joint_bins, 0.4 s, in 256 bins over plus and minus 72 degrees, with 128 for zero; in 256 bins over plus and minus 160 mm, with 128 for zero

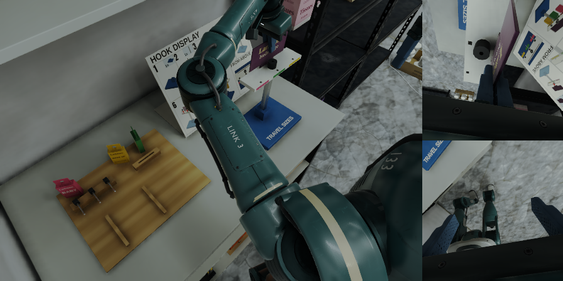R joints 143 53 -112 114 -54 98 -123, 351 -224 376, 0 0 -100, 0 -100 0, 110. L joints 100 14 -84 61 -81 85 -15, 592 24 296, 14 -28 -95, 89 46 0, 2. Torso joints 448. Base. Camera 3 365 756, 56 -15 -81, -28 -96 -2

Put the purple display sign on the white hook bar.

128 128 128 128 128 128 128 255 126 132 129 135 127 123 131 1 128 128 128 128
